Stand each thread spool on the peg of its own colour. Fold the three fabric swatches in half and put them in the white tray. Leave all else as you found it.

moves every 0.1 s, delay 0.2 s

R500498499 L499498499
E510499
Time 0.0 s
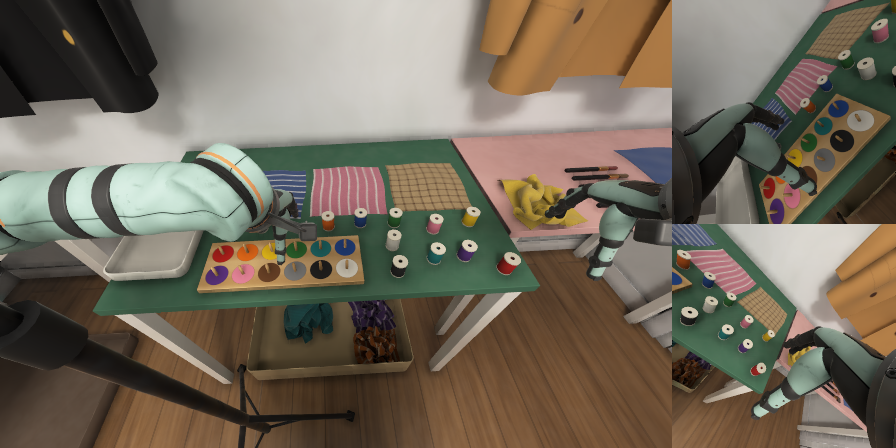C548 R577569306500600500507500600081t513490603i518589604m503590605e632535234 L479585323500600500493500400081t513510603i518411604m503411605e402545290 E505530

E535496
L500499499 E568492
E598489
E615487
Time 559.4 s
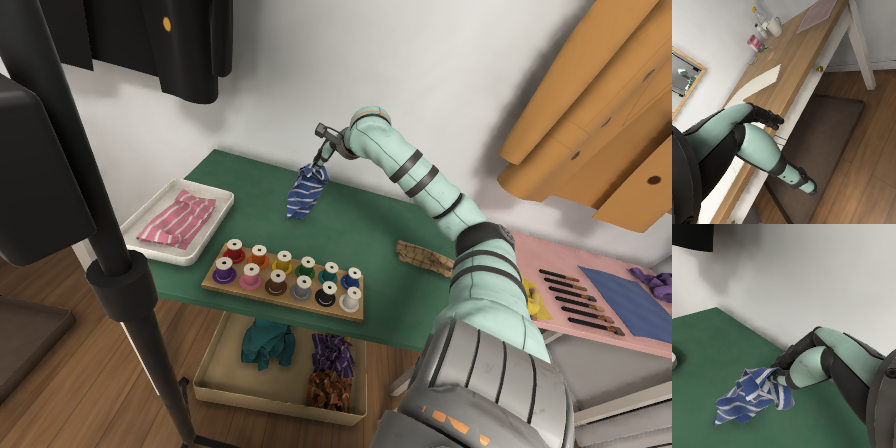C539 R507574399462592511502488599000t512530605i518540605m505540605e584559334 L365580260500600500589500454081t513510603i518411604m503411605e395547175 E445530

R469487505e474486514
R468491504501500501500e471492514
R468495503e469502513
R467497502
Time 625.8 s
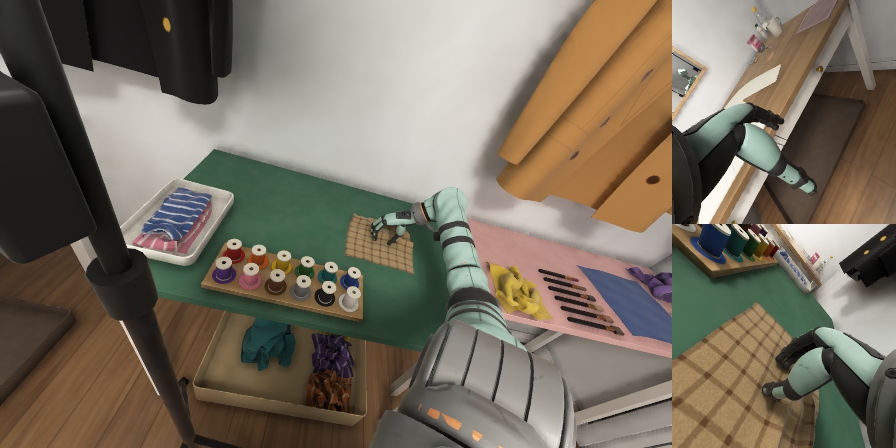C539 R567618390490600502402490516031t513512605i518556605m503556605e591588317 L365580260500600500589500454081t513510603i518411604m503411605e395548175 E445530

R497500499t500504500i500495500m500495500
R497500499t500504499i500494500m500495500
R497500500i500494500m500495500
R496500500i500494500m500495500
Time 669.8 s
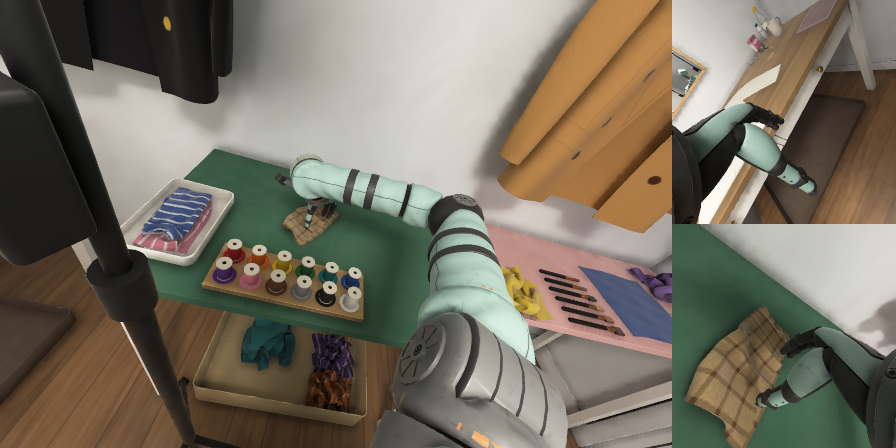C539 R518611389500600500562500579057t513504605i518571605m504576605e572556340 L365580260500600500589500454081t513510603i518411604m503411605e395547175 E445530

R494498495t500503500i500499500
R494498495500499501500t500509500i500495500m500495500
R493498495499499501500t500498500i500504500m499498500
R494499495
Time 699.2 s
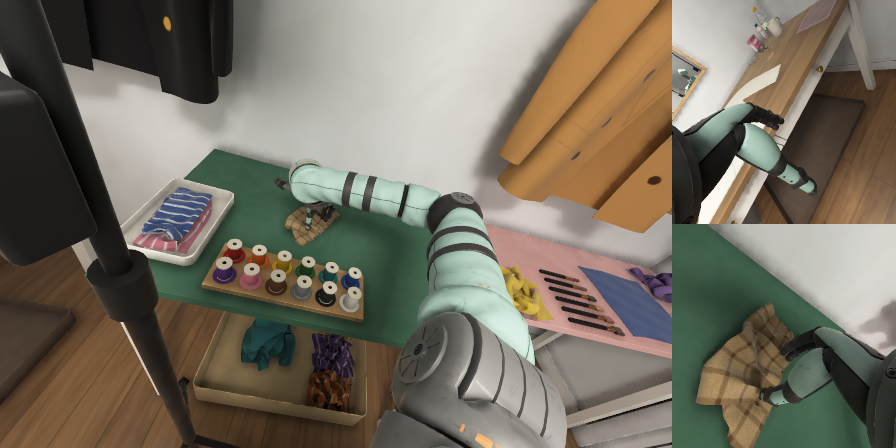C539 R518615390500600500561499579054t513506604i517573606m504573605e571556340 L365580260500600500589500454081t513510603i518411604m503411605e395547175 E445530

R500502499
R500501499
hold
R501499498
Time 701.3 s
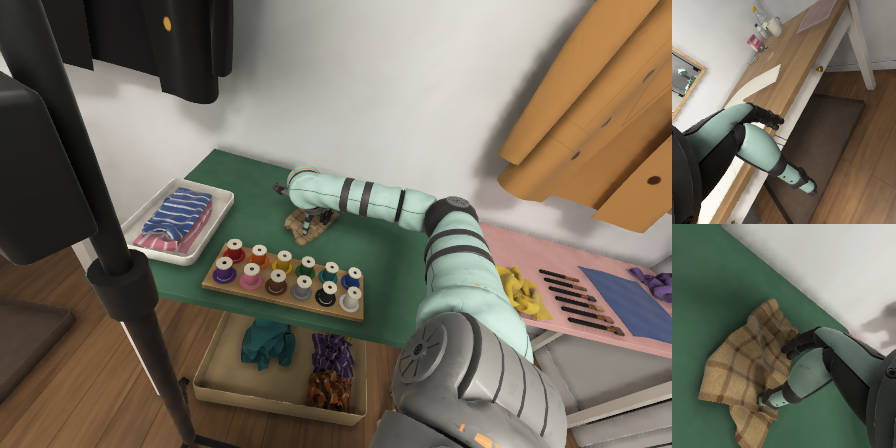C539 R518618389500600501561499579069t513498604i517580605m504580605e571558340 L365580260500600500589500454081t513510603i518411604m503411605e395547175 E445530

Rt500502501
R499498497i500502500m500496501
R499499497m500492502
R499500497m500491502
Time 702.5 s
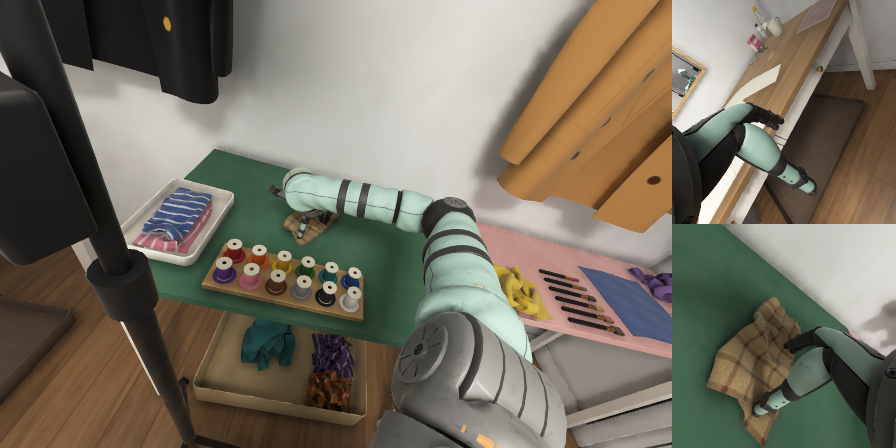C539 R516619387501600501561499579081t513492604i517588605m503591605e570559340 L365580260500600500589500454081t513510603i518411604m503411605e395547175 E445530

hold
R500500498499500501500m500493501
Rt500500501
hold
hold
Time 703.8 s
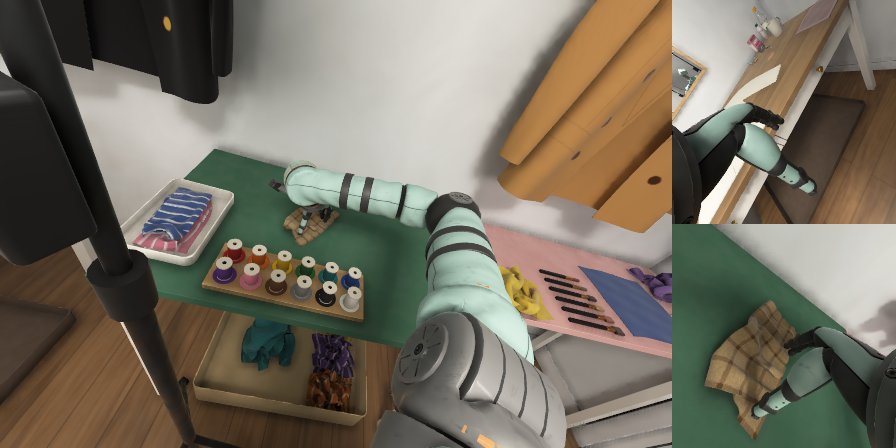C539 R516614387500600500561500579081t513490603i517588605m504587606e570555340 L365580259500600500589500454081t513510603i518411604m503411605e395547175 E445530

hold
R501497499t500507501i500496501m500498500
R501496499500499500500t500513501i500491501m500492500
R500496499500498500500t500515501i500487501m500489500
R499495499500498500500t500513500i500489500m500489500
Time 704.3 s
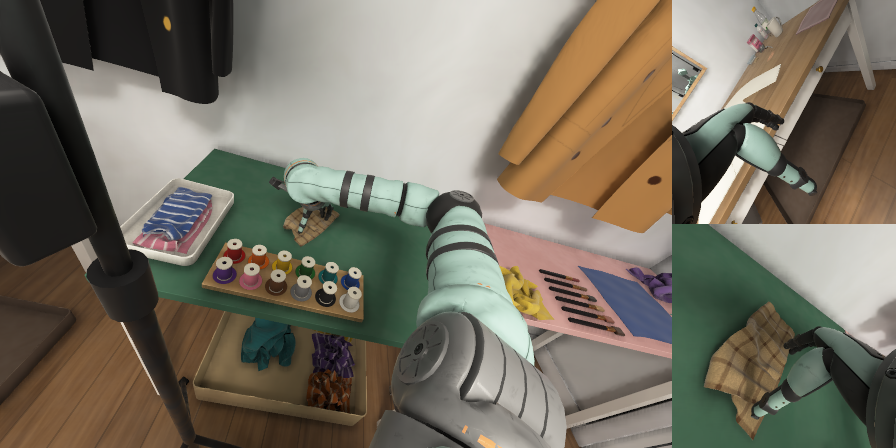C539 R516613387500600500561500579081t513493604i517586605m504588606e571555340 L365580260500600500589500454081t513510603i518411604m503411605e395547175 E445530

R499495498500498500500t500512500i500491500m500489500
R498496497500498500500t500506500i500491500m500488500
R497497496500498501500t500504500i500495500m500492500
R497498496500498501500t500510499m500500499
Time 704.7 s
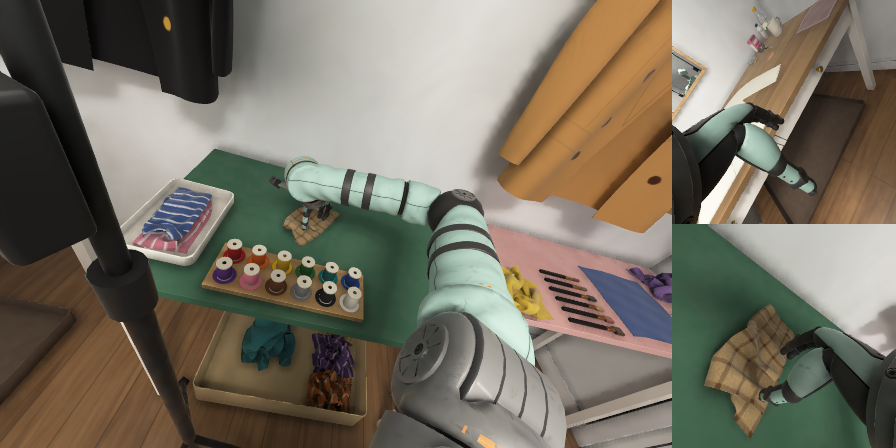C539 R515612387500600500559500581055t513507605i517573606m504576606e571554340 L365580260500600500589500454081t513510603i518411604m503411605e395547175 E445530

R497498496500498500500t500502500m500498500
R496498495500497500500t500501500i500498500m500498500
R496498495500497500500t501509498i500491498m500493499
R496499496500498500500t500499500i500498500m500498500
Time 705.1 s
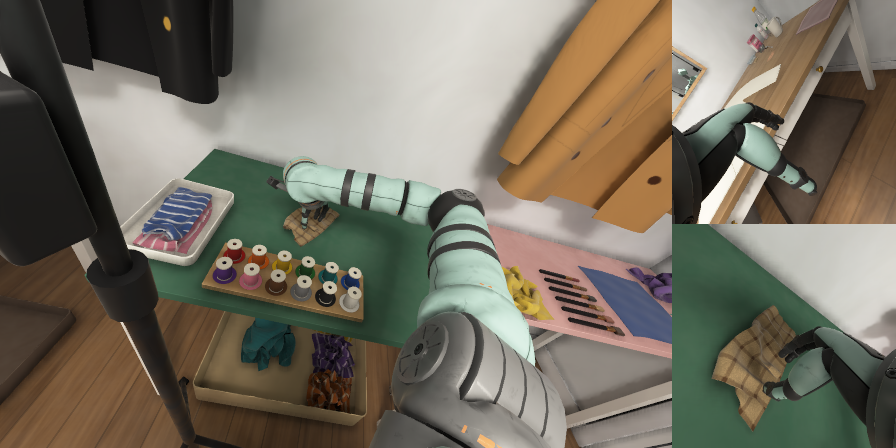C539 R514612385500600500556501583041t513515604i517568606m504569605e571554340 L365580260500600500589500454081t513510603i518411604m503411605e395547175 E445530

R496499496499498500500t500505500i500497500m500498500
R497499496499498500500t499495501i501502501
R497500497500498501500
R497500497500498501500
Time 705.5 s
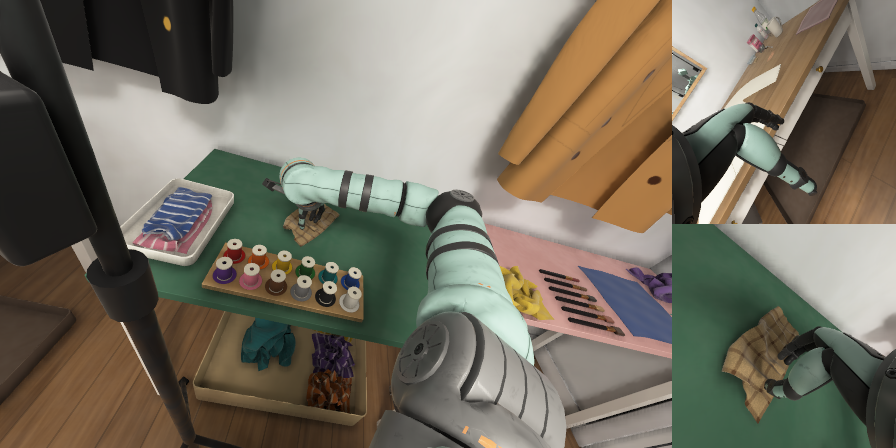C539 R512612384500600499553501585035t513517604i517564605m504565605e570555340 L365580260500600500589500454081t513510603i518411604m503411605e395547175 E445530

R498500497500498500500t500498500
R499500497500498500500
R499500498500498500500
hold
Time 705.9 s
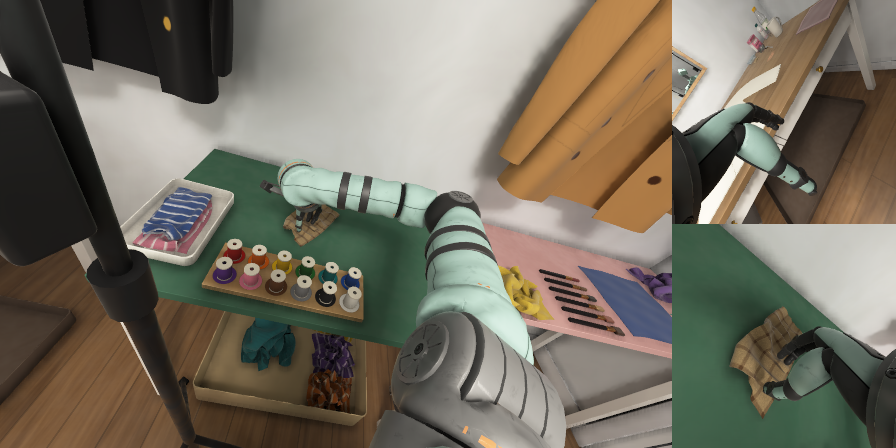C539 R510613383499600499550502587038t512514605i518564606m504565605e570556340 L365580260500600500589500454081t513510603i518411604m503411605e395547175 E445530

R500499499500499500500
hold
hold
hold
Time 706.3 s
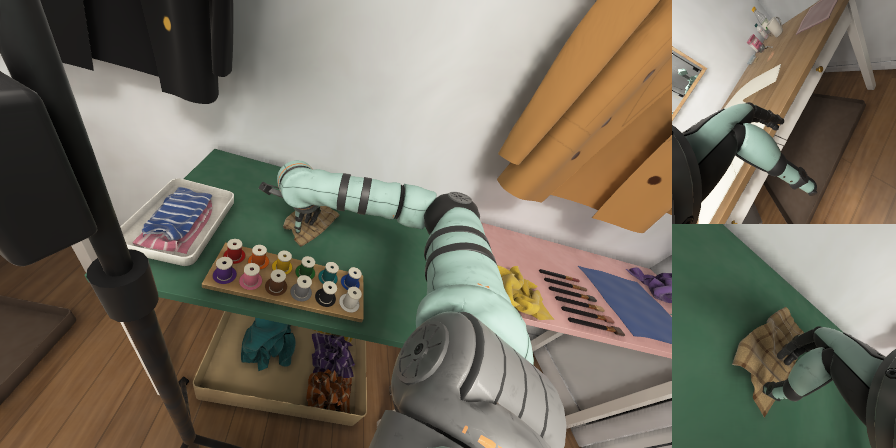C539 R510613383499600498548502588038t512514604i518564606m504565605e570556340 L365580260500600500589500454081t513510603i518411604m503411605e395547175 E445530

R501499498501500500500
R501500498
R500501499502500499500
R500503500
R501504499502500499500
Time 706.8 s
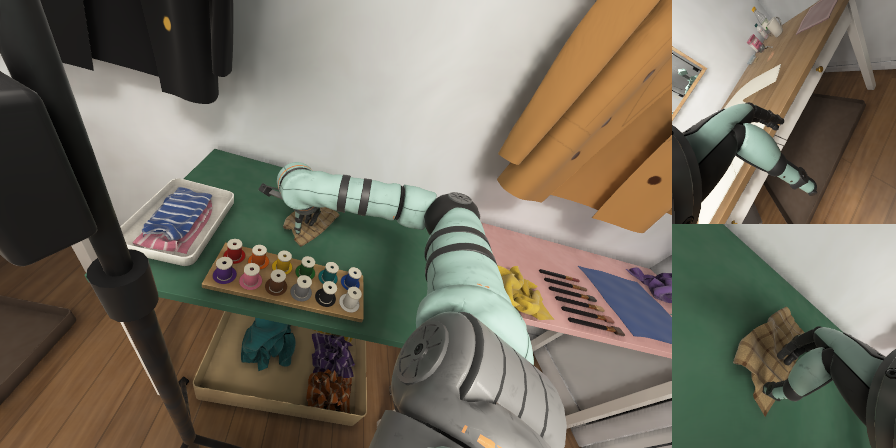C539 R510614382500600499548501588038t512514604i518564606m504565605e570557340 L365580260500600500589500454081t513510603i518411604m503411605e395547175 E445530

R501504499502500499500
R501503499
R501503499501500500500
R501502499
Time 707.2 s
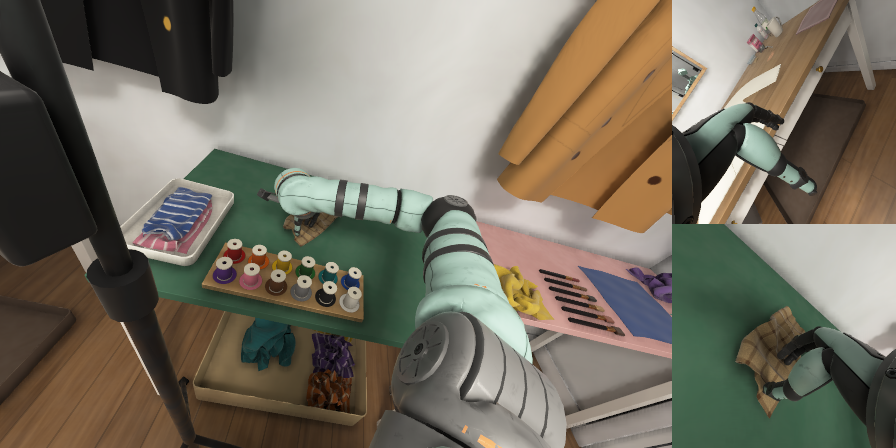C539 R510616383501600502548498588038t512514604i518564606m504565605e570559340 L365580260500600500589500454081t513510603i518411604m503411605e395547175 E445530

R501501499501500500500
hold
hold
Ri499500499
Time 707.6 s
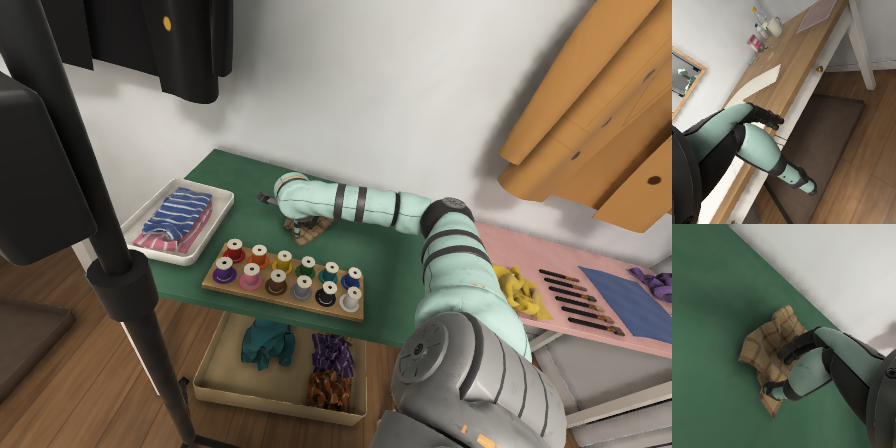C539 R510618383501600503548497588038t512514604i518564606m504565605e570559340 L365580260500600500589500454081t513510603i518411604m503411605e395547175 E445530

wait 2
R500499499
R500500499
R500501499
R501501499i501500501
R501502499
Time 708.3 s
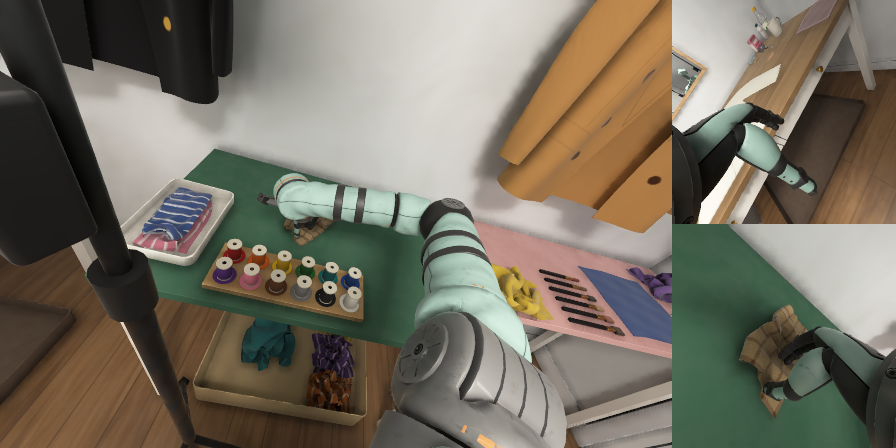C539 R510618383501600503548496588038t512514604i517564605m504565605e569560340 L365580260500600500589500454081t513510603i518411604m503411605e395547175 E445530

Ri501500501
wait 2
Rt501499500
R501501500t500504500i500493499m500495500
hold
R501501501
R502501502t500505500i500495500m500495500
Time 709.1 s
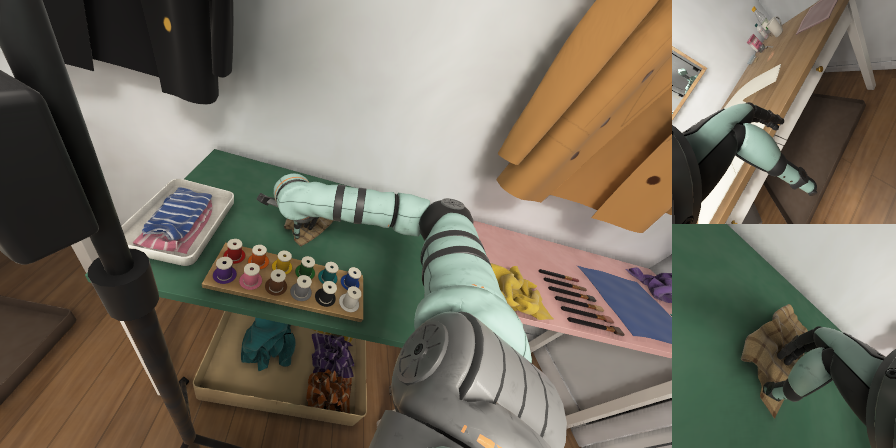C539 R510618383501600503548497588037t512514604i518564606m504564605e569560341 L365580260500600500589500454081t513510603i518411604m503411605e395548175 E445530

Rt501501500i500496500m500495500
R502501502i500496500m500495500
R503501502i500495500m500495500
R503501502t501502500m500495500
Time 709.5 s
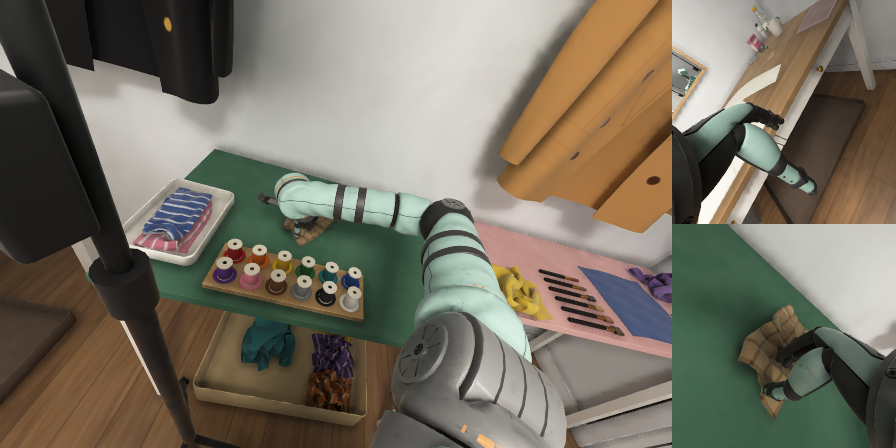C539 R510618384501600503548497588032t512513605i518556605m504559605e570560341 L365580260500600500589500454081t513510603i518411604m503411605e395548175 E445530

R502501502i500496500m500495500
R502501502i500495500m500495500
Ri500495500m500495500
R503501501i500495500m500495500
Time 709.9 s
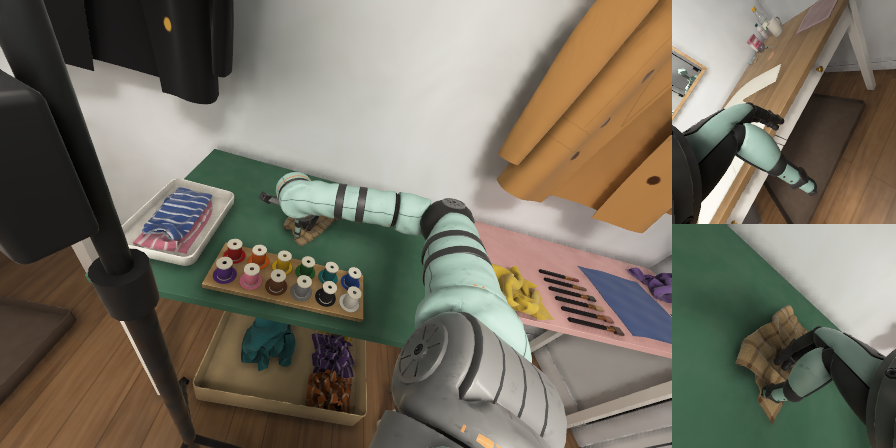C539 R511618385501600503548497588029t512510605i518551605m504553605e570560341 L365580260500600500589500454081t513510603i518411604m503411605e395547175 E445530

R503502501i500495500m500495500
Ri500495500m500495500
R501501500i500495500m500495500
Ri500494499m500495500
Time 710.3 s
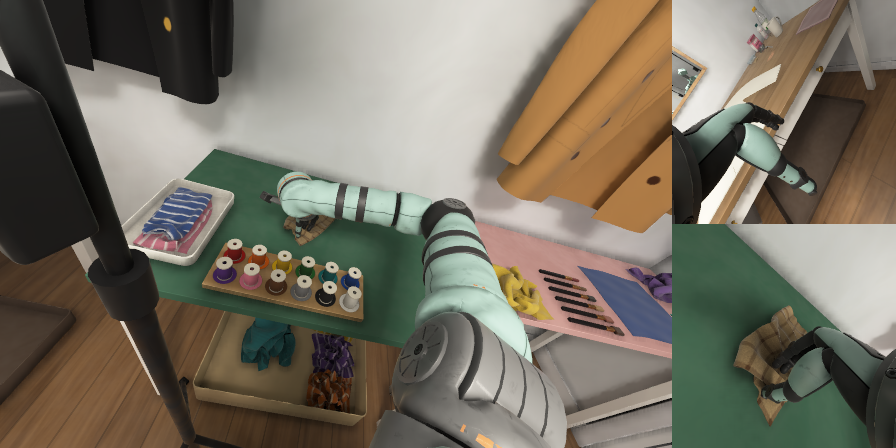C539 R511618385501600503548497588025t512510605i518546605m504548605e570559340 L365580260500600500589500454081t513510603i518411604m503411605e395547175 E445530

R501502500m500495500
R501502499m500495500
Rm500495500
Rt501511499i499496498m500499499
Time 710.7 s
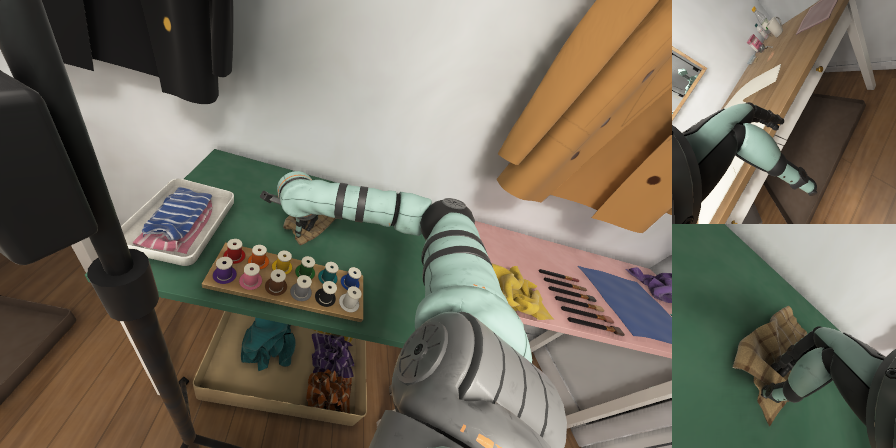C539 R511618386501600503548497588018t512510605i518539605m504542605e570560340 L365580260500600500589500454081t513510603i518411604m503411605e395547175 E445530

Rt502522496i498490495m500496497
Rt503531492i497485492m500493496
Rt503530491i498487493m501492496
Rt503526491m501493497
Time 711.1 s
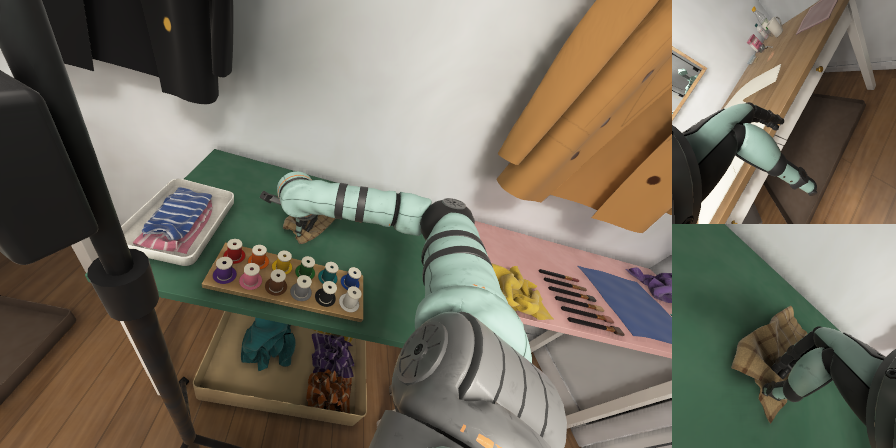C539 R511618385501600503548497588004t513519604i517533602m504539604e570560341 L365580260500600500589500454081t513510603i518411604m503411605e395548175 E445530

Rt503527491i498489493m501494498
Rt503527490
Rt503527490
Rt503527490m500495497
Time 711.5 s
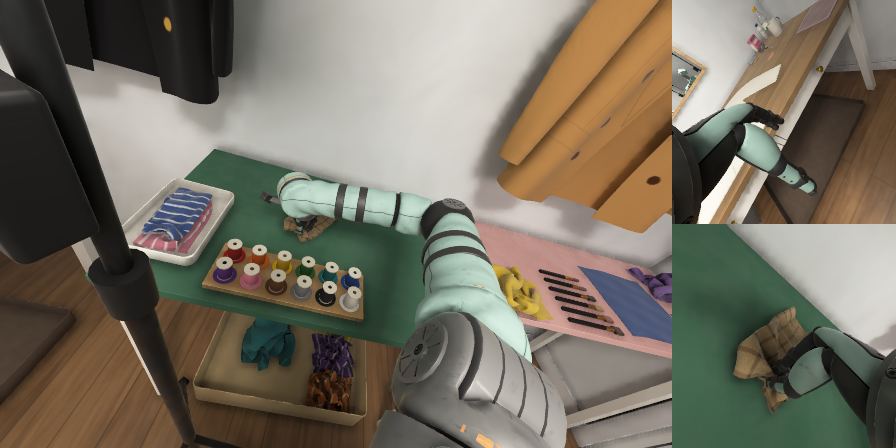C539 R511619385501600503548497588000t513522604i517533602m504534603e570560341 L365580260500600500589500454081t513510603i518411604m503411605e395547175 E445530

hold
Rt503529488i498486491m500494496
R502500501
R503500502t503530488
hold
R502500501
